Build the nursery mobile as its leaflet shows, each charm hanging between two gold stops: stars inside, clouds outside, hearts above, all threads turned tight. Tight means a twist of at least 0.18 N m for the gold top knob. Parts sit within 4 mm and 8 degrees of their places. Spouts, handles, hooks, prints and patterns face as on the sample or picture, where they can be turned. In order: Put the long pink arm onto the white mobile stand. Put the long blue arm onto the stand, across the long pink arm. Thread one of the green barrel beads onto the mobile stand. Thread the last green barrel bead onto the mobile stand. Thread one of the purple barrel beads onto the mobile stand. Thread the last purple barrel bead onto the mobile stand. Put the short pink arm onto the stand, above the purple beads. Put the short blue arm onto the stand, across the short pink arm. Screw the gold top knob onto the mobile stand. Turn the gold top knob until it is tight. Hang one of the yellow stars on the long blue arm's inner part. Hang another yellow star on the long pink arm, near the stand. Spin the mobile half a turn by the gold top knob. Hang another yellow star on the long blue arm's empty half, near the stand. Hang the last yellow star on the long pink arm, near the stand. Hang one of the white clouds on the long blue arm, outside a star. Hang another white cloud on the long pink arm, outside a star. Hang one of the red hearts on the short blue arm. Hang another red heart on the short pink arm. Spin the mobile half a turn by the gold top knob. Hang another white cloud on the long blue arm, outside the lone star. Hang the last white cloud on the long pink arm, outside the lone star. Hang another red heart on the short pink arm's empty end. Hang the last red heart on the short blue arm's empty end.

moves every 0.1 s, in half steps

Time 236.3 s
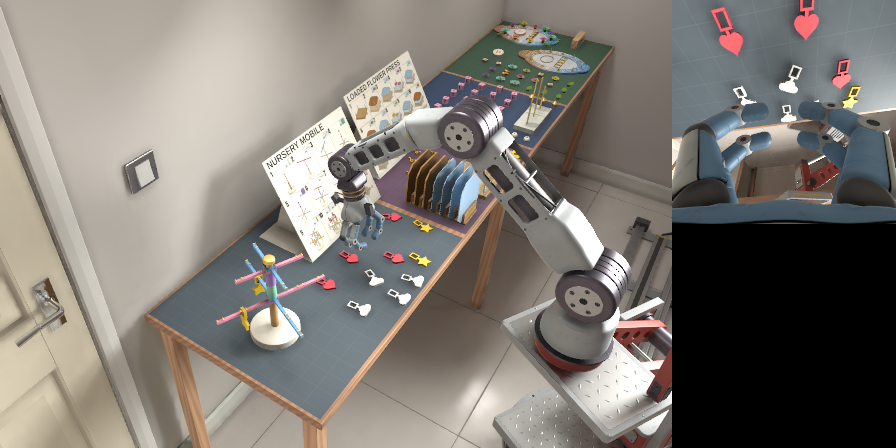C541 R528789560522597486566497575029t518477630i518522631m482522630r482478631e576672523

R607564551498496498500
R605566551498496502500
R603566553503498508500
R599564553505500512500
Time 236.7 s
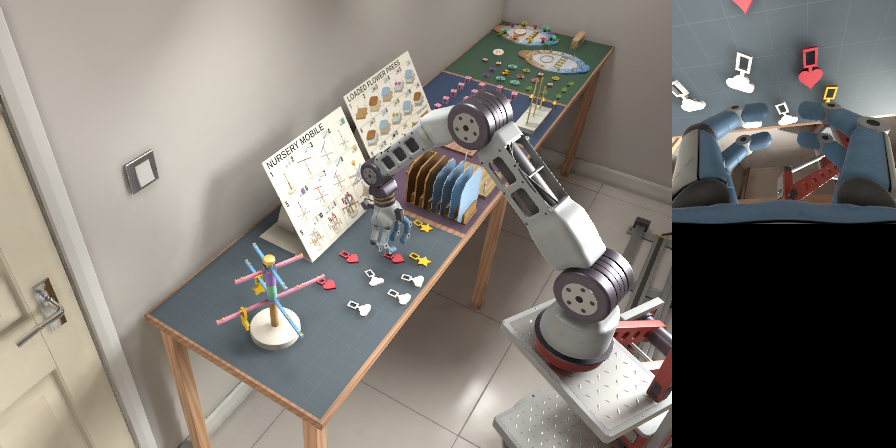C541 R547801569521597485564498577029t518477630i518522631m482522630r482478631e583673533

R589556548507502511500
R576548541507502509500
R557536531507502507500
R542526520507502505500
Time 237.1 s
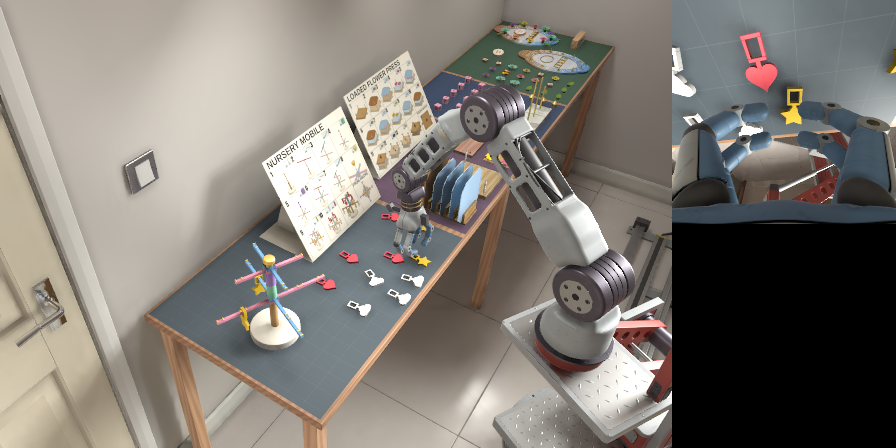C541 R565812579513599489565500576029t518477630i518522631m482522630r482478631e591674541

R521512508504500504500
R508504503502500502500
R500500500
hold
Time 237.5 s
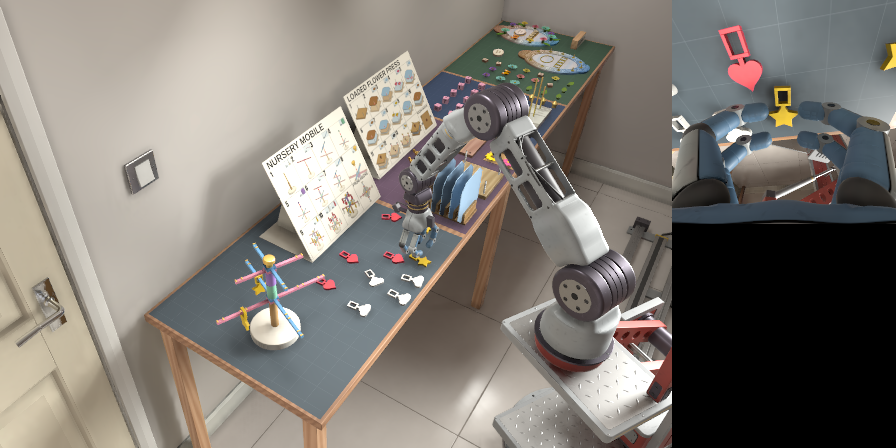C541 R568814580511599490566500576029t518477630i518522631m482522630r482478631e593674542

hold
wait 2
R502518498
R503536494
R505546493
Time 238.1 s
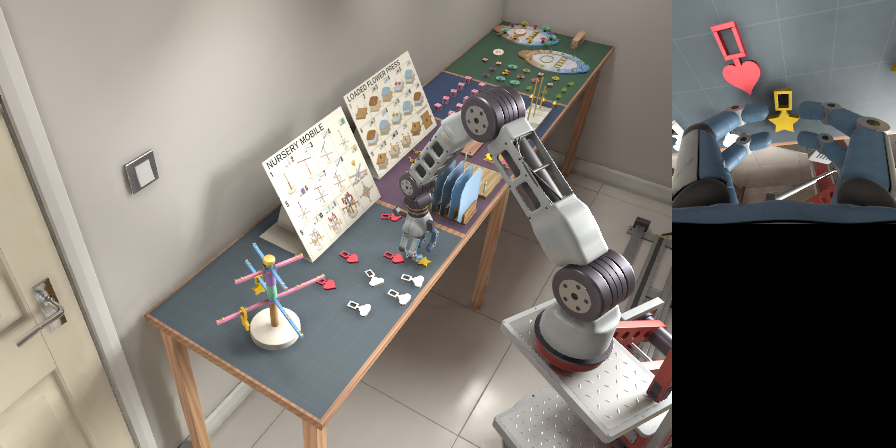C541 R568818580511599490566500575029t518477630i518522631m482522630r482478631e592676543

R504538496
R502526498
hold
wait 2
Rt500503500i500496500m500497500r500503500
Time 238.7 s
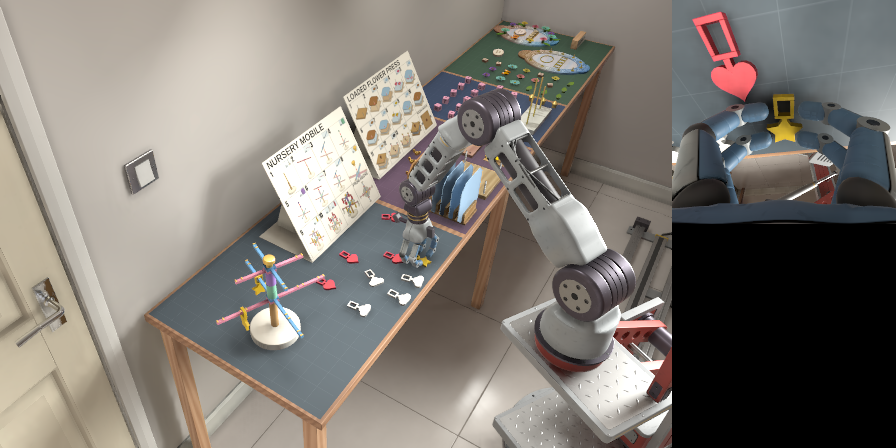C541 R568823579511599491566500576029t518477630i518522631m482522630r482478631e590679545

Rt500506500i500495500m500495500r500505500
Rt500504500i500495500r500505500
Rt500503500i500495500m500495500r500505500
Rt500502500i500495500m500495500r500505500
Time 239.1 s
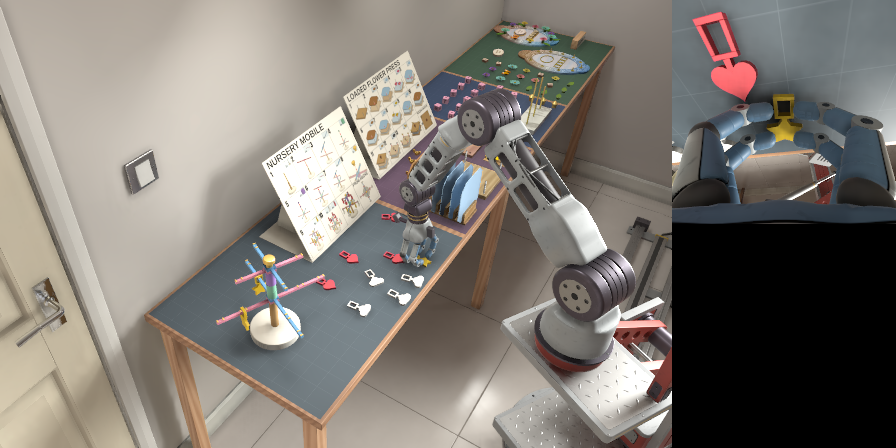C541 R568823579511599491566500576018t518482630i518517631m482517630r482483631e590679545

Rt500503500
Rt500503500
Rt500500499i500497498m500499499r500502499
Rt500502498i500494497m500496498r500504498
